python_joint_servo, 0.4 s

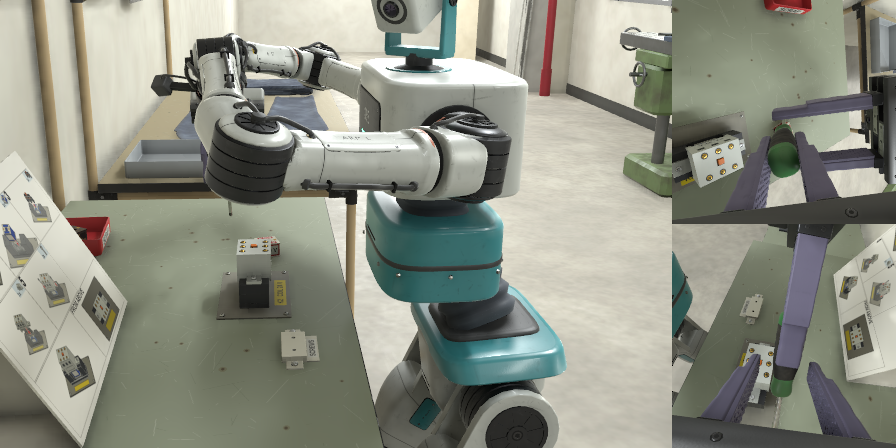R joints 101 69 -86 122 -52 63 -41, 369 -113 200, 1 71 -71, 100 0 2, 59. L joints 96 27 -76 111 106 -62 -95, 370 -93 219, -1 -66 -75, 0 -75 66, 29. Torso joints 320. Base. Camera 332 1204 538, -11 -94 -31, -99 11 1
right.servo_j([1.756, 1.202, -1.500, 2.128, -0.912, 1.104, -0.710])
right.gripper.move(0.059)
left.servo_j([1.684, 0.477, -1.335, 1.936, 1.844, -1.081, -1.665])
left.gripper.move(0.029)
torso.move(0.320)
base.move(0.000, 0.000, 0.000)

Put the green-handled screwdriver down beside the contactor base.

right.servo_j([1.755, 1.203, -1.500, 2.129, -0.912, 1.104, -0.710])
right.gripper.move(0.019)
left.servo_j([1.683, 0.478, -1.334, 1.937, 1.844, -1.080, -1.665])
left.gripper.move(0.019)
